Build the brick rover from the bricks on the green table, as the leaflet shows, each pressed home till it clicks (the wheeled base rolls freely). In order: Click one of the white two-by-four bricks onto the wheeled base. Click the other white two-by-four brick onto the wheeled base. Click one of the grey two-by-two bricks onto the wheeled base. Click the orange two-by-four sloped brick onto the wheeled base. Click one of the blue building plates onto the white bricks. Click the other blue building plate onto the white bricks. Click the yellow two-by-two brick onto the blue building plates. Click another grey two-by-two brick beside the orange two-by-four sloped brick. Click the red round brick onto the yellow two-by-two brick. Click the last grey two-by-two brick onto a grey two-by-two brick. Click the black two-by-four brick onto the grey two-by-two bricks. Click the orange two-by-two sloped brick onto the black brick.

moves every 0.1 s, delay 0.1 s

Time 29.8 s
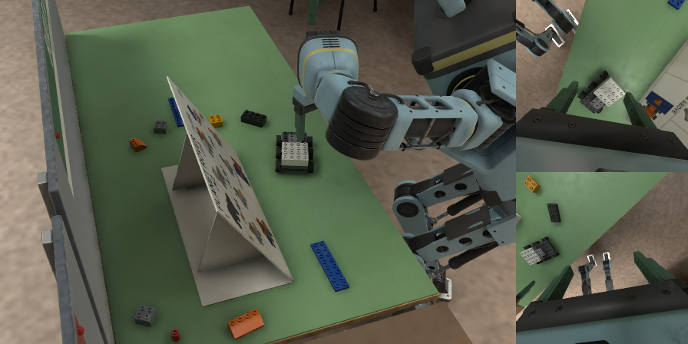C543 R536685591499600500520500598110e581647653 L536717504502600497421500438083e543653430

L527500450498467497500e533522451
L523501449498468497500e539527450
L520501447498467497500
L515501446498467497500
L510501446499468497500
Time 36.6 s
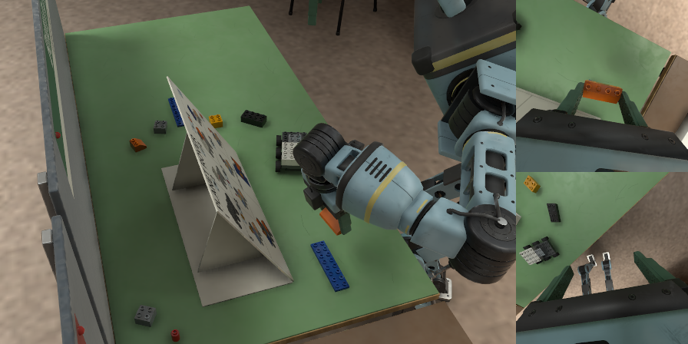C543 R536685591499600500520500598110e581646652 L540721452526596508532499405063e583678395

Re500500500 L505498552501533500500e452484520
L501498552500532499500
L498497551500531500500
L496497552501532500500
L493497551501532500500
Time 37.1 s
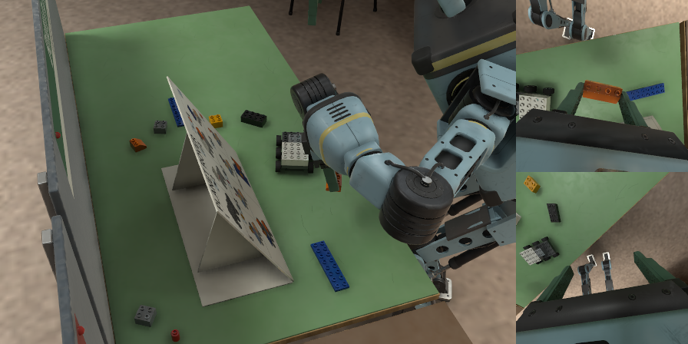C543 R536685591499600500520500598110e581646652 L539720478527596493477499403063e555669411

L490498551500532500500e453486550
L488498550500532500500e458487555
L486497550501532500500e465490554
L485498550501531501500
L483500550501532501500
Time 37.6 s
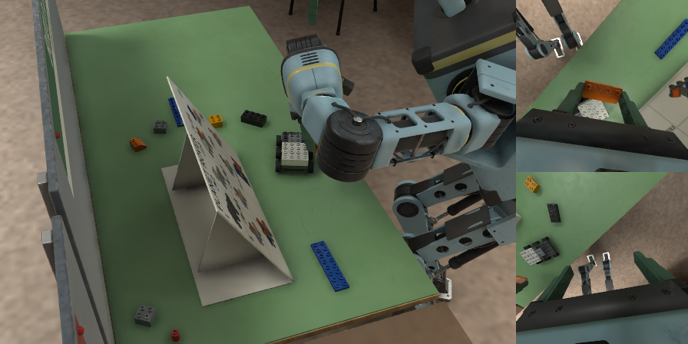C543 R536685591499600500520500598110e581646652 L532718508517596478421500438063e533664442

L481501549501532501500
L481506548500532500500
L481513545500531501500
L484523536501528501500e493508539
L489529525501525501500
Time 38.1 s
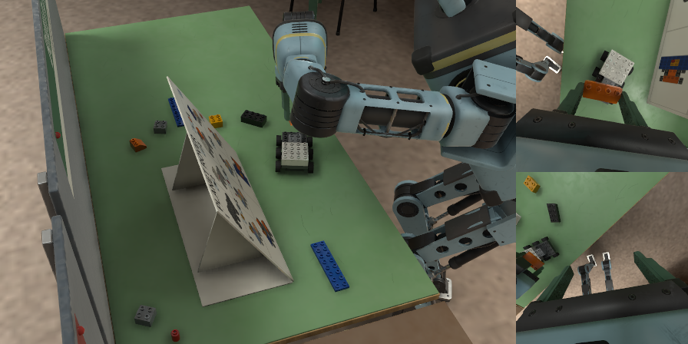C543 R536685591499600500520500598110e581647652 L524724531504596472401500486063e526666470

L493529512501517501500
L497524503501509500500
L499517499
L499511499
hold
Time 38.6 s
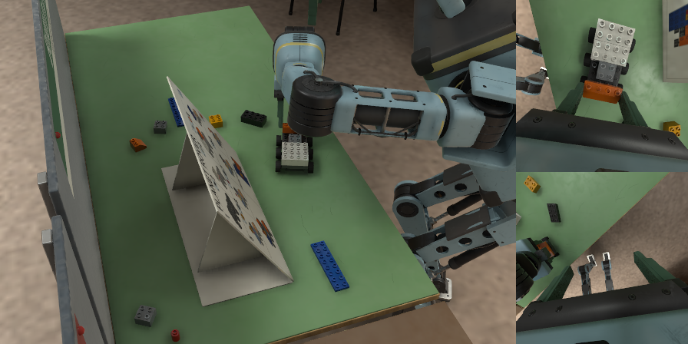C543 R536685591499600500520500598110e581647652 L522735534499596473400500504063e525672473

L500502500
hold
hold
L500501498
L500502496500501500500
L500503497
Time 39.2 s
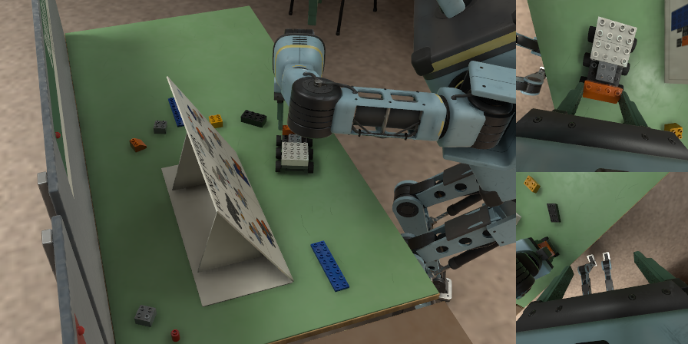C543 R536685591499600500520500598110e581647652 L522736533499596473400500504063e525673472

L500503499
L500503500
L500503500
L500506500
L500508500
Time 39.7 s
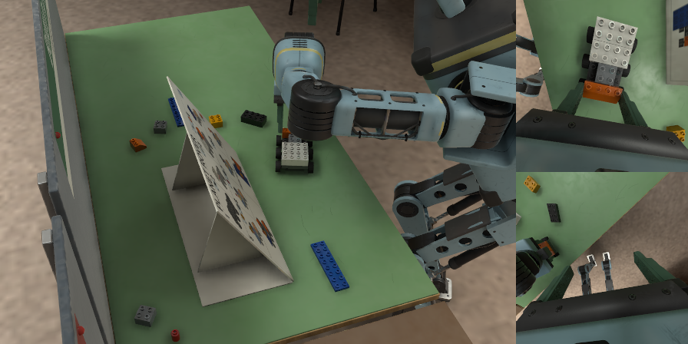C543 R536685591499600500520500598110e581647652 L522737533499596473400500504063e525673472

L500512500
L500514500
L500514499
hold
L500509498
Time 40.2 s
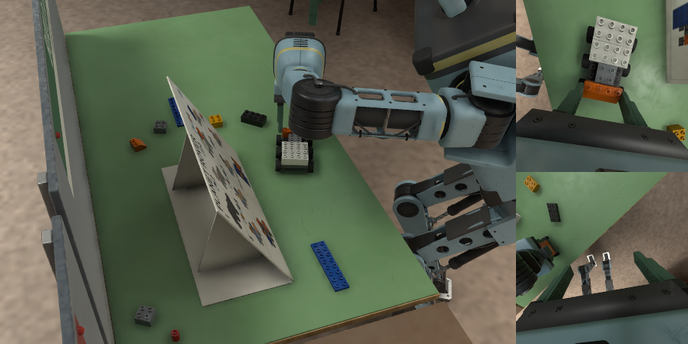C543 R536685591499600500520500598110e581647652 L522738533498596472400499505063e525674473

L500504498
L500503498
hold
hold
hold
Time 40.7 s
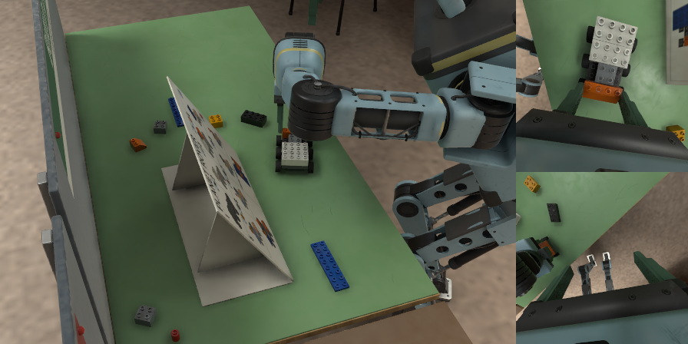C543 R536685591499600500520500598110e581647652 L522738533498596473400500504063e525674472

L500503500500499500500
hold
L500506500
L500509499
L500513499
L500516499
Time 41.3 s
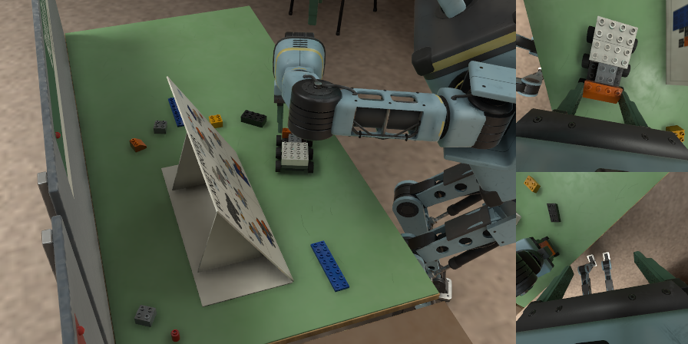C543 R536685591499600500520500598110e581647652 L522738533498596472400499504063e525674473

hold
L500515498
L500509498
L500504498
L500503498
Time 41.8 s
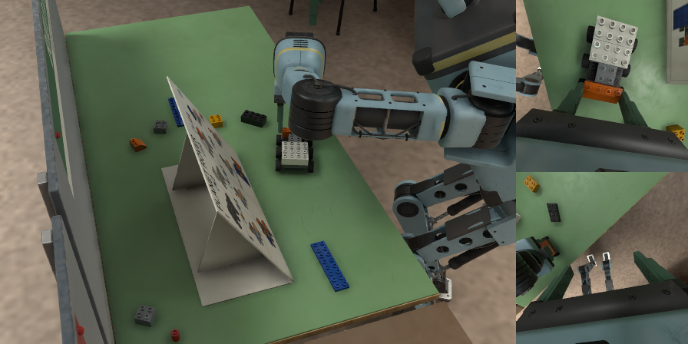C543 R536685591499600500520500598110e581647652 L522738533498596472400499504063e525674473

hold
hold
hold
L500503500500500500500
L500504500
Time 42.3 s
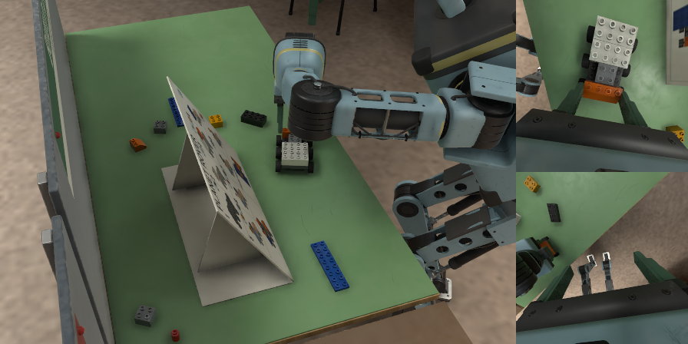C543 R536685591499600500520500598110e581647652 L522738533498596472400499504063e525674472

L500507500
L500510499
L500515499
L500519499
hold
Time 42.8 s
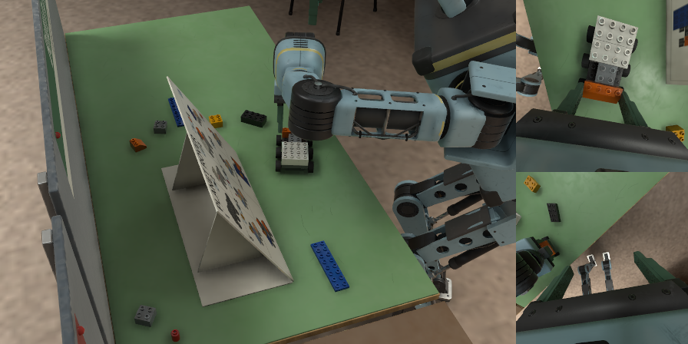C543 R536685591499600500520500598110e581647652 L522738533498596472400499504063e525674473

L500518497500499500500
L500512497
L500505497
L500503497
hold
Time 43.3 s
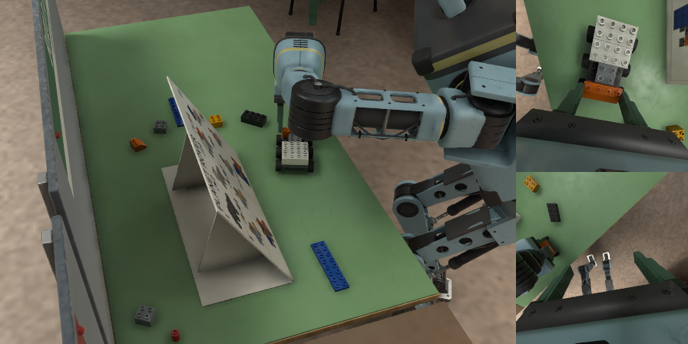C543 R536685591499600500520500598110e581647652 L522738533498596472400499503063e525674473

hold
hold
hold
L500504500
L500508500
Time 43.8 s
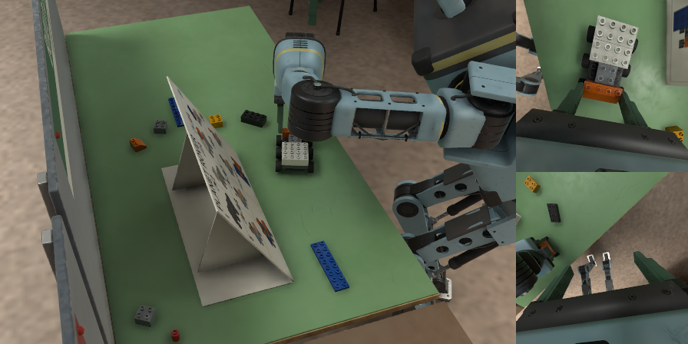C543 R536685591499600500520500598110e581647652 L522738533498596472400499503063e525674473

L500512499
L500517499
L500522498
hold
L500521497
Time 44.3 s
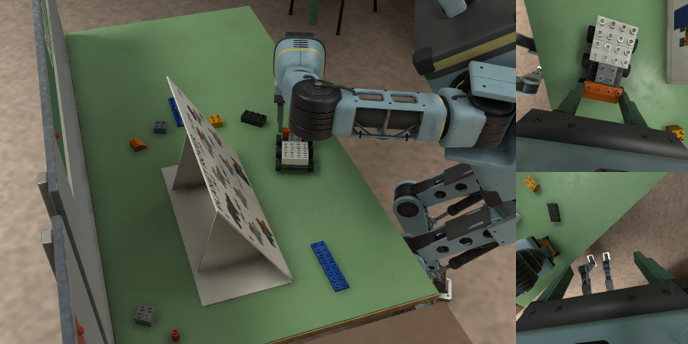C543 R537685591499600500520500598110e581647652 L522738534498596472400499503063e525674473

L500513497e500502498
L500506497
L500504497
hold
hold
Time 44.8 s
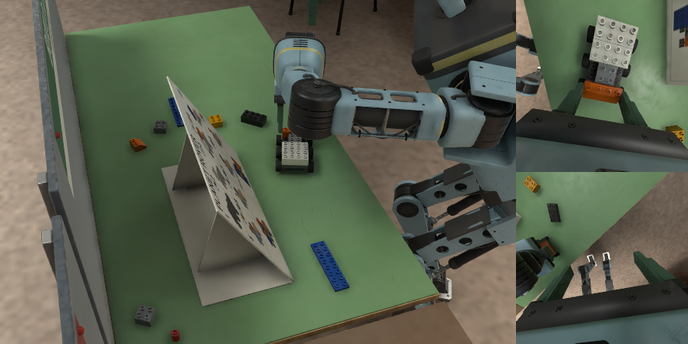C543 R536685591499600500520500598110e581647652 L522738533498596472400499503063e525673473

hold
L500503500
L501504500
L501508499
L501512499
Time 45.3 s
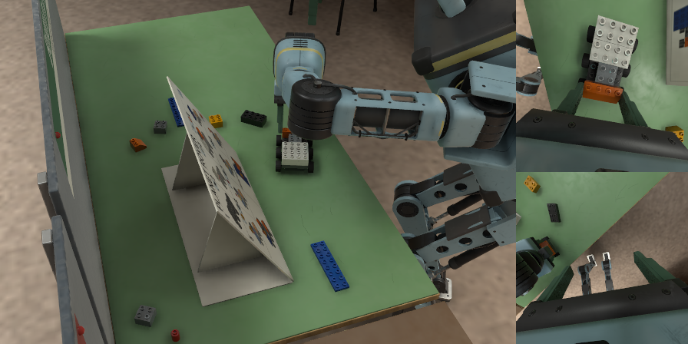C543 R536685591499600500520500598110e581646652 L522738533498596472400499503063e525673473

L501518499
L501523499
L501524498
L501522497
L501514496
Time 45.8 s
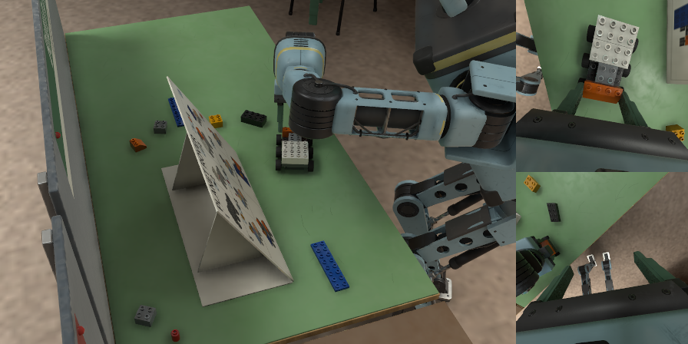C543 R537685591499600500520500598110e581647653 L522738534498596472400499503063e525674474

L501505496
L501503497
hold
hold
hold
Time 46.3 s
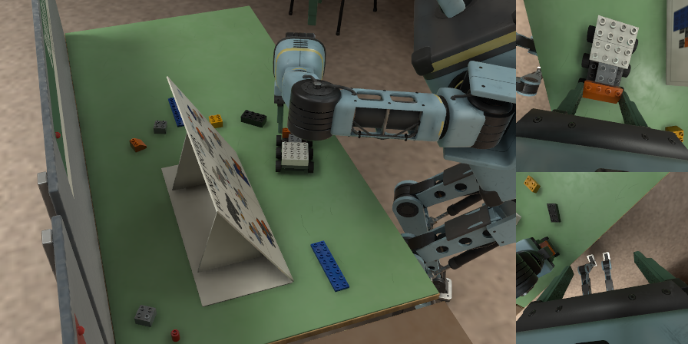C543 R536685591499600500520500598110e581647652 L522738533498596472400498503063e525674473

L501503500502500500500
L501503500504501499500
L501507500
L500512500
L500518499
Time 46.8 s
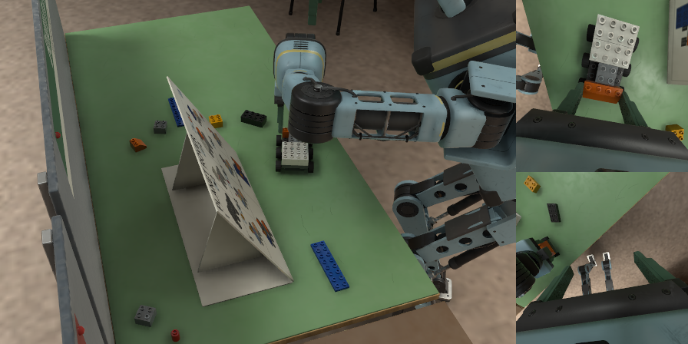C543 R536685591499600500520500598110e581646652 L522738533498597475400499504063e525674471

L500522498
L500523497
L500522497
L500513497
L500505497
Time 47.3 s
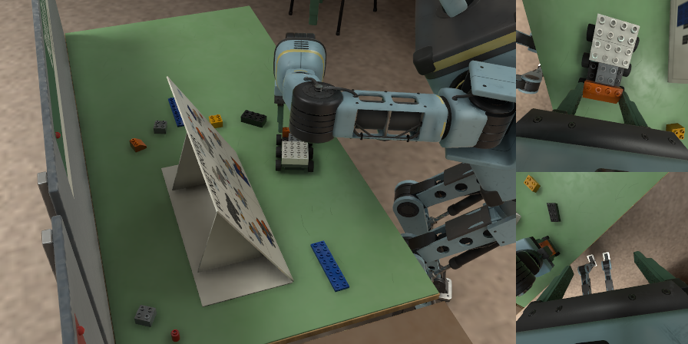C543 R537685591499600500520500598110e581647652 L522738534498597476400499504063e525674471

L500503497
hold
hold
hold
hold
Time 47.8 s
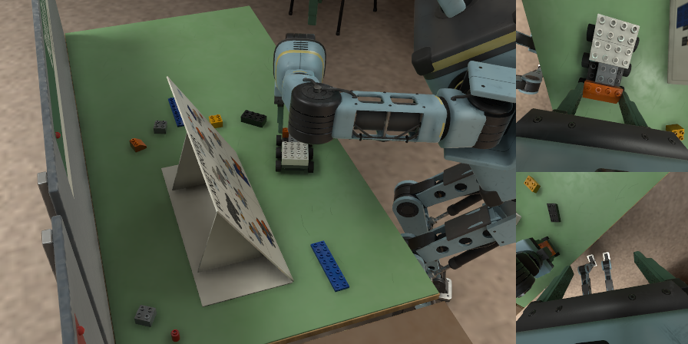C543 R536685591499600500520500598110e581647652 L522738533498597476400499504063e525674471

hold
L500507500
L500512500
L500518499
L500523498
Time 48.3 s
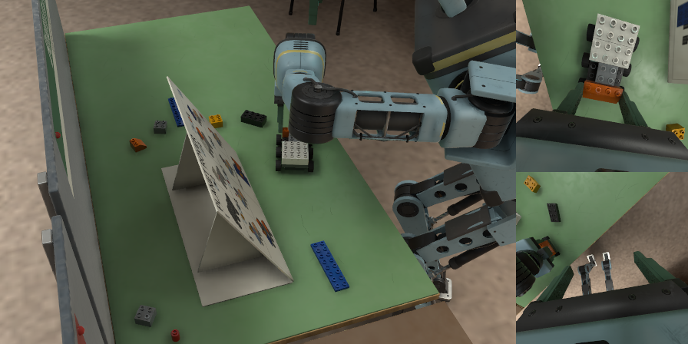C543 R537685591499600500520500598110e581646652 L522738534498597476400499504063e525675471

L500524497
L500522496
L500514496
L500505496e500499497
L500503497e500498499
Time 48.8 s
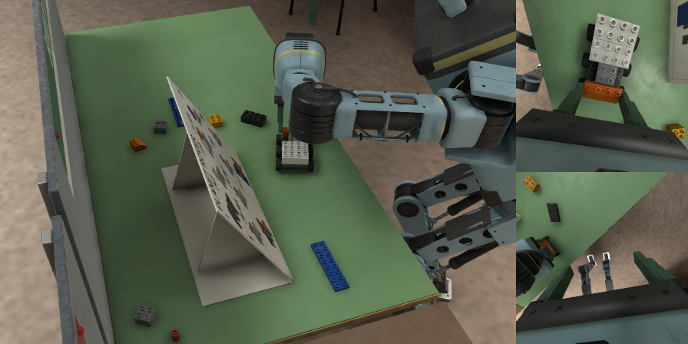C543 R536685591499600500520500598110e581647653 L522738534498597476400499504063e525674471

Le500500500
hold
hold
hold
L500504500
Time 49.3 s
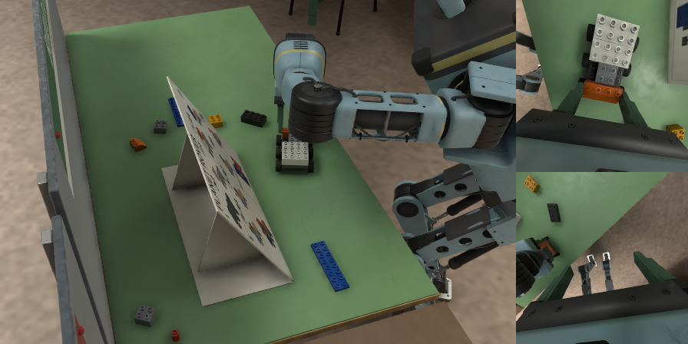C543 R536685591499600500520500598110e581647652 L522738533498597476400499504063e525674471

L500508500
L500512499
L500518498
L500523498
L500524498
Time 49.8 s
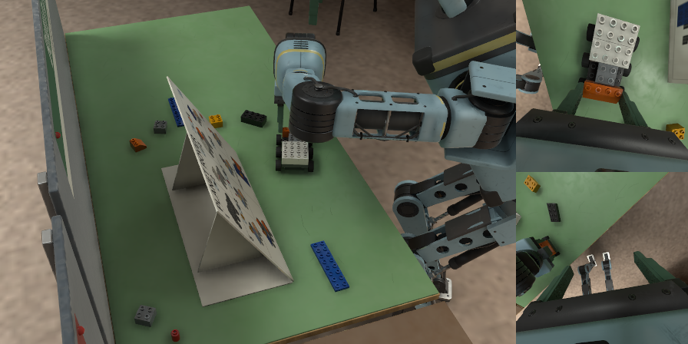C543 R537685591499600500520500598110e581647652 L522738534498597476400499504063e525674472

L500522497
L500514496
L500505496500500499500
L500501497500500500500
L500500499
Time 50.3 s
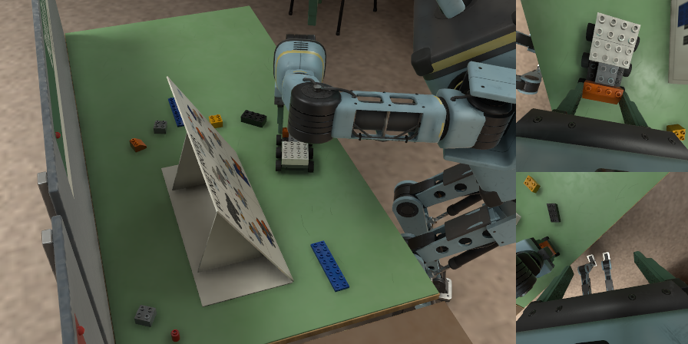C543 R536685591499600500520500598110e581647652 L522739533498597476400498504063e525674471

hold
hold
L500501500500500500511
hold
hold
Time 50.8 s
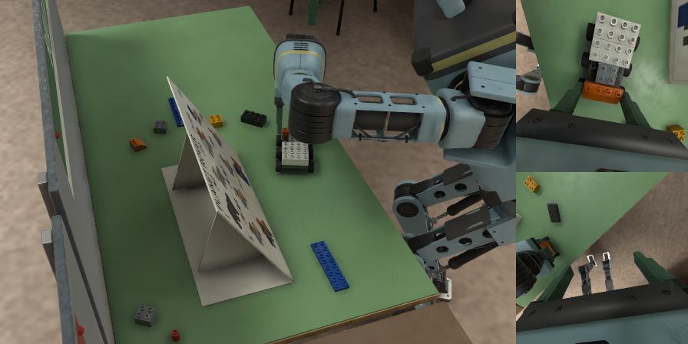C543 R536685591499600500520500598110e581647652 L522739533498597476400499504074e525674471

L500500500
L500499500
L500496500
L500493500
L500490500
L500488499501500500500
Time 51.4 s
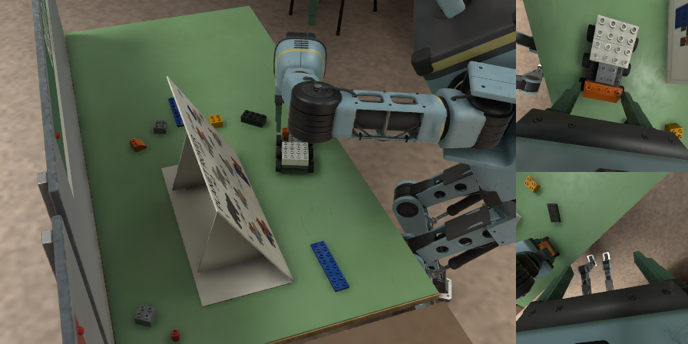C543 R536685591499600500520500598110e581647652 L522736533498597476400498504074e525673471

L500490498507500499500
L500493497513500499500
L499497496515500499500
L500499497515500499500
L500500498510500499500
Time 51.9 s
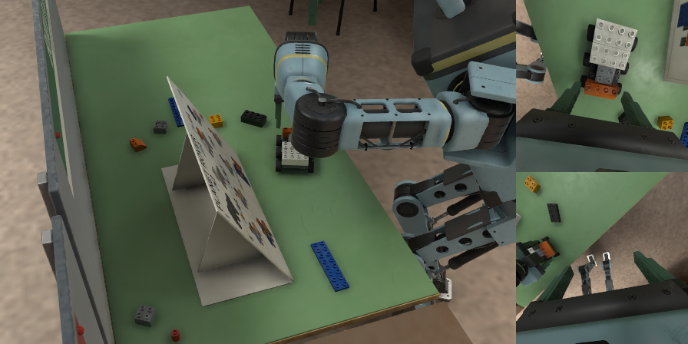C543 R536685591499600500520500598110e581647652 L522733531499600499400499504074e527674457

hold
hold
L500500501500500500460
L500500500500500500460
L500500500500500500460
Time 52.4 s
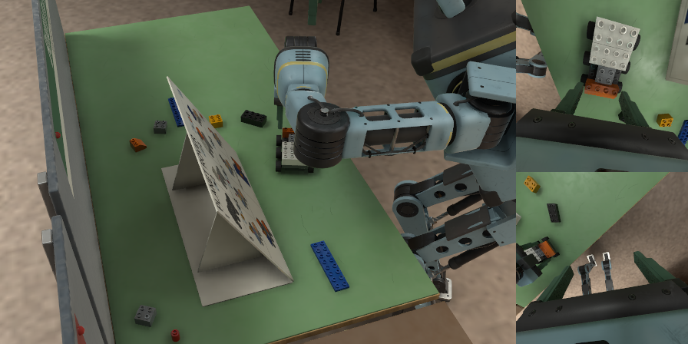C543 R536685591499600500520500598110e581647652 L522733531500600500400500504051e527675455

L500500500499500500463
hold
L500500500500500500500
hold
hold
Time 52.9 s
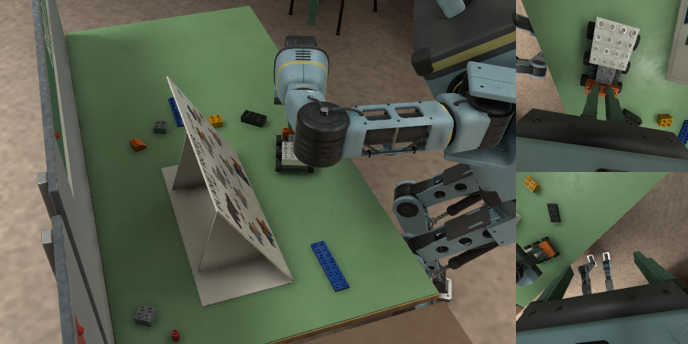C543 R536685591499600500520500598110e581647652 L522733531500600500400500504014e527675455

L500500500500500500540
L500500500500500500540
L500500500500500500540
L500500500500500500540
L500500500500500500530
hold
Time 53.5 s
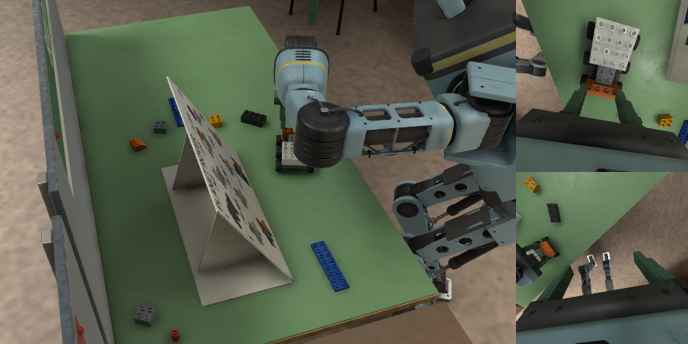C543 R536685591499600500520500598110e581647652 L522733531500600500400500504073e527675455

hold
hold
L500502501
L500505504e499500505
L500509506e499500505
L500510505
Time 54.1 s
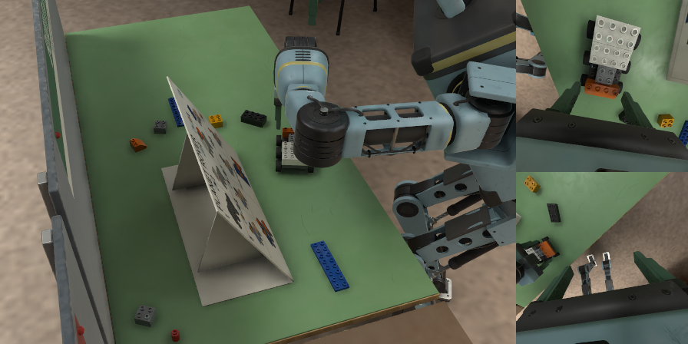C543 R536685591499600500520500598110e581646652 L522734533500600500400500504074e527675457

L500509503
L500507501
hold
hold
L500500500500499500460
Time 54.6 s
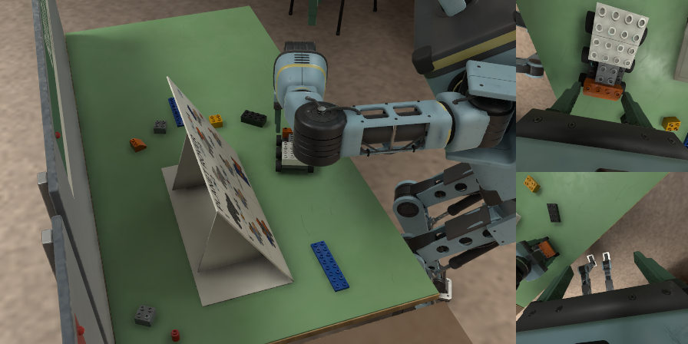C543 R536685591499600500520500598110e581646653 L522738534500600500400500504074e527676458

L500500500500499500460
L500500500500500500460
L500500500500501500490
L500500500500500500490
L500500500500500500490
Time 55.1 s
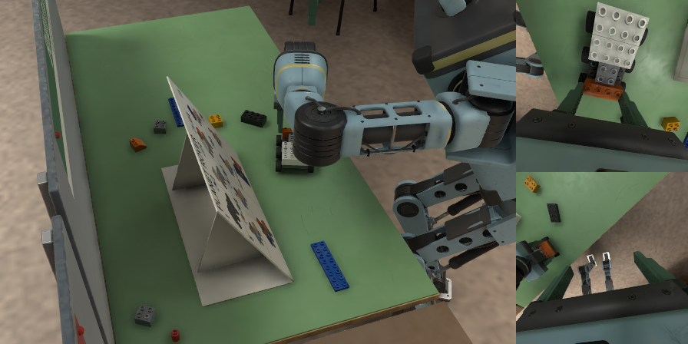C543 R536685591499600500520500598110e581646653 L522738534500600500400500503063e527676458

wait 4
L500499499
L500498499
L500498499
L500499499
L500501499
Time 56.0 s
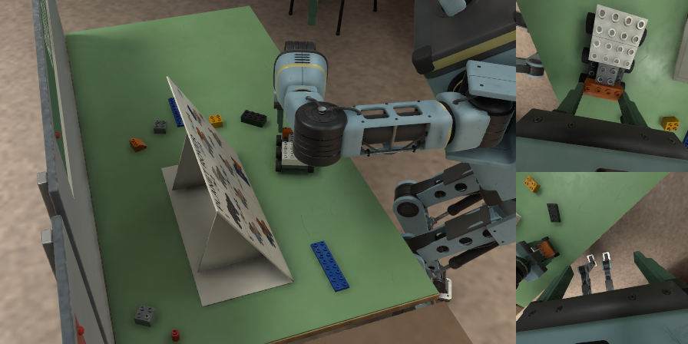C543 R536685591499600500520500598110e581646653 L522737533500600500400500504063e527676457

hold
L500502500
L500503500
L500506500
L500508500
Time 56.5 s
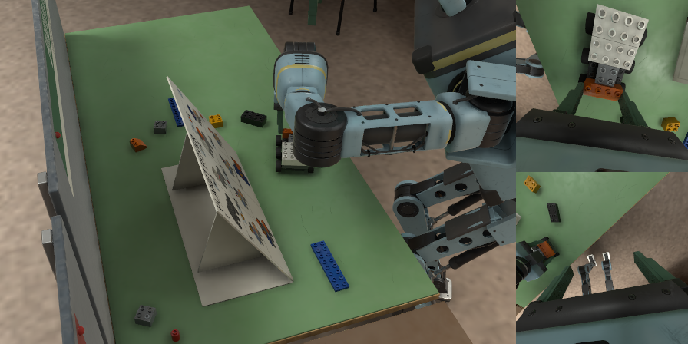C543 R536685591499600500520500598110e581646653 L522738533500600500400500504063e527677457

L500512500
L500514499
L500513498
L500511498
L500506498
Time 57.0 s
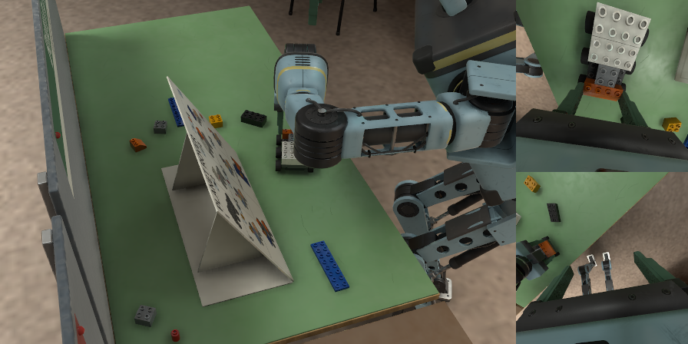C543 R536685591499600500520500598110e581646653 L522739533499600500400499504063e527677457

L500501498
L500500499
hold
hold
hold
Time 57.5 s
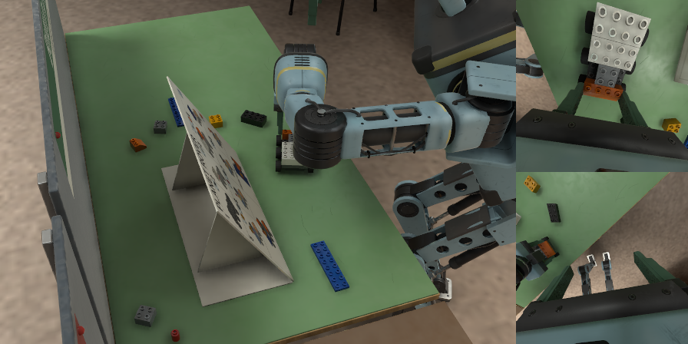C543 R536685591499600500520500598110e581646653 L522739533499600500400499504063e527677457

L500500500500500500511
hold
hold
hold
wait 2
L500491500
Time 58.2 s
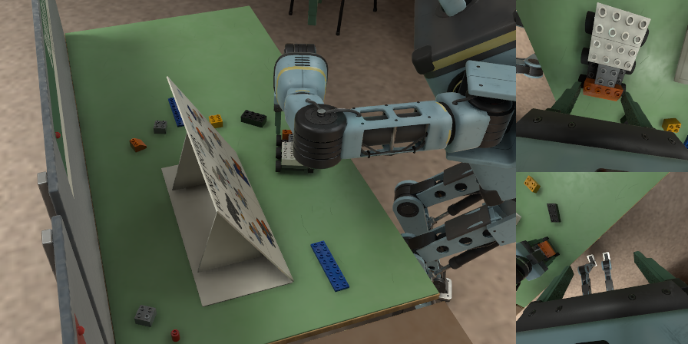C543 R536685591499600500520500598110e581646653 L522739533499600500400499503074e527677457

L500480497500499500500
L502473485500497500500
L505474471500496500471
L508485458500495500500
L509499449500494499500e520499451
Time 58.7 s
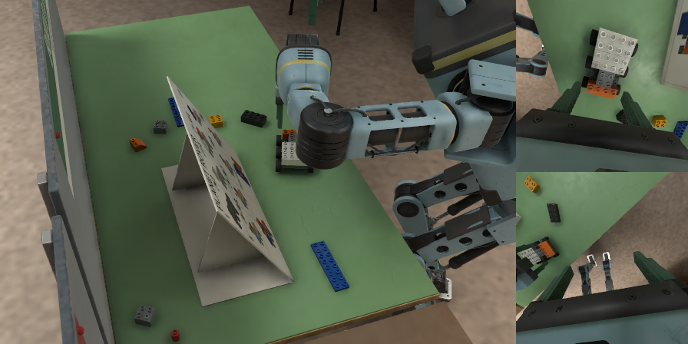C543 R536685591499600500520500598110e581646653 L523728524499600500400499499059e530672445

L509507446500494499500e525503448
L509508446500494500500e529506451
L509508447499494500500e533505452
L509509446499495499500
L509509446500495499500
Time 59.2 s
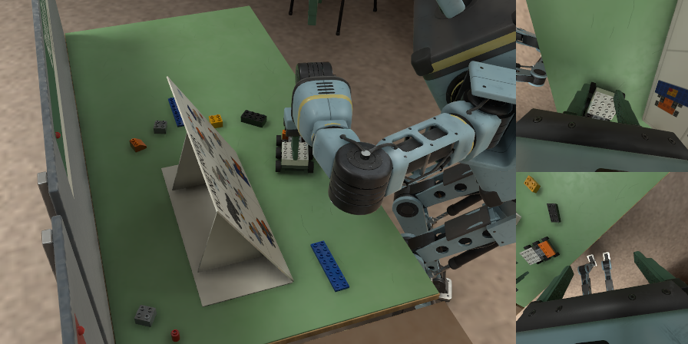C543 R536685591499600500520500598110e581646653 L528731492499600500401499487045e547675418

L509509446500494500500
L509508447500494500500
L508508448500495500500
L508508447500495500500
L509509448499494500500
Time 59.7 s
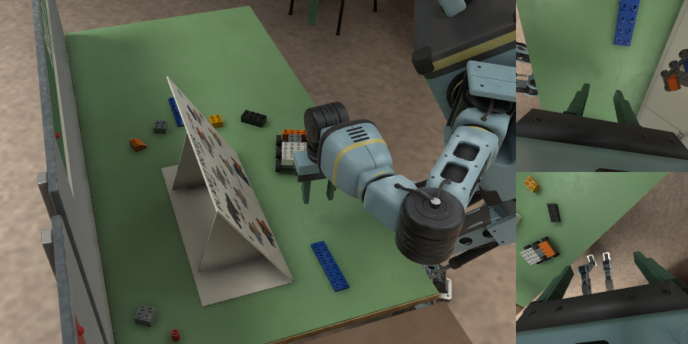C543 R536685591499600500520500598110e581646653 L533736465500600501403500477045e575679398

L508508449499494500500
L507507453500495500500
L506506460500496500500e537503493
Re499502499 L505505468500497500500e527505496
L503504478500498500500
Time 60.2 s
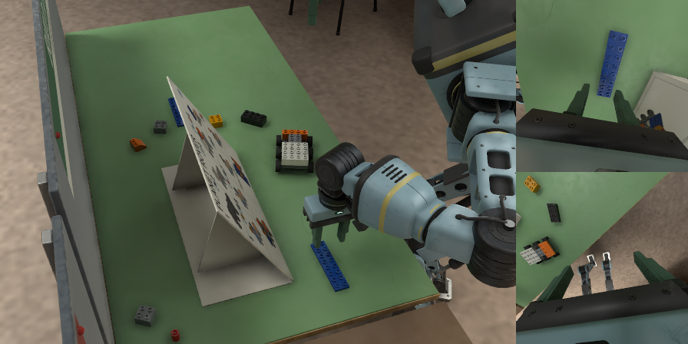C543 R536685591499600500520500598110e581647652 L537740440500600500405500468045e597681391

L502502486499498500500
L502502493
L500500498
hold
hold
L499504500
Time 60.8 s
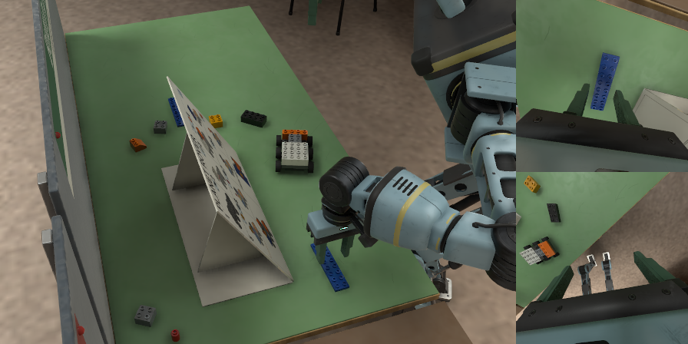C543 R536685591499600500520500598110e581647652 L537740435500600500406500466045e600681391

L498508500
L498510501501500500500
L498511501
L499509500
L500507500
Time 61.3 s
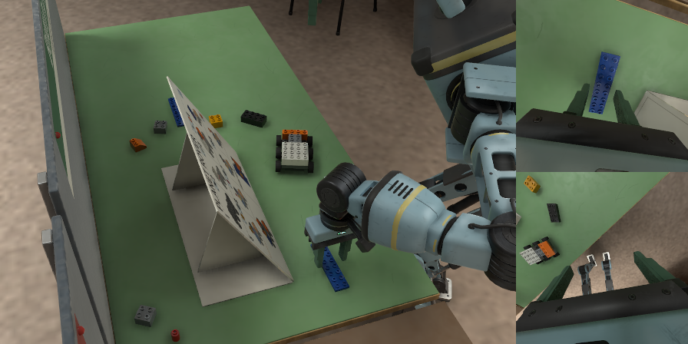C543 R536685591499600500520500598110e581647652 L536745435500600500406500466045e599681391

L500504500
L500502500
hold
hold
L500500500500500500460
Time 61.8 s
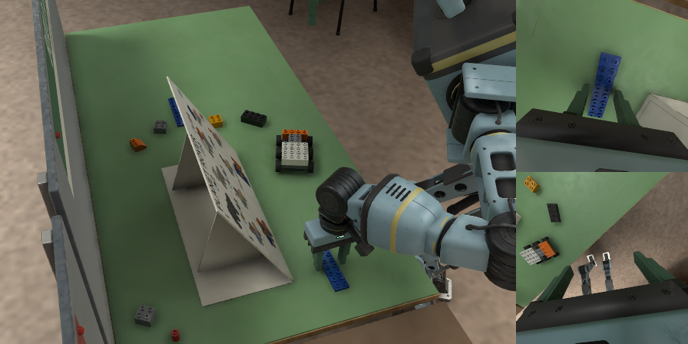C543 R536685591499600500520500598110e581647652 L536747435500600500406500466045e598681391

L500500500500500500460
L500500500500500500460
L500500500500500500470
hold
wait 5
L499491501500498500500
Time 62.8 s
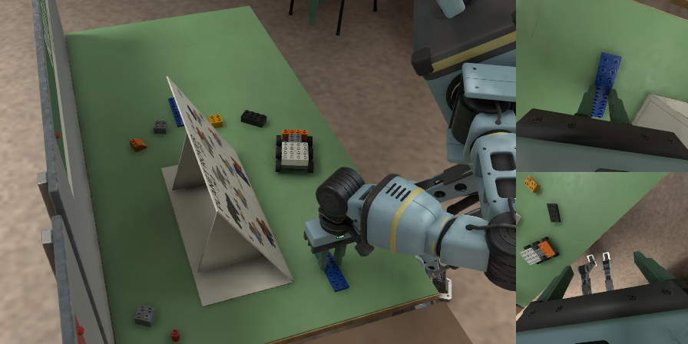C543 R536685591499600500520500598110e581647652 L536747435500600500406500466025e598681391

L498482506500495500500
L495481523500488500500
L491485541500481499500
L489488550499478499500
L489490552500477499500
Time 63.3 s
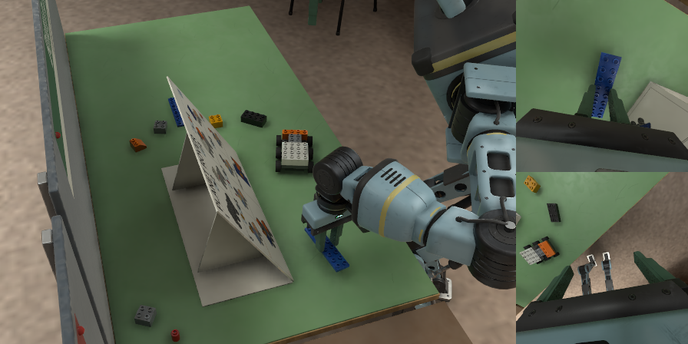C543 R536685591499600500520500598110e581647652 L534739447500600500415500447025e585680394

L489490554500476500500e446494519
L489490553500476500500e447489524
L489489552500476500500e450490528
L489490553500475499500e449493535
L488491553500475499500e453493537
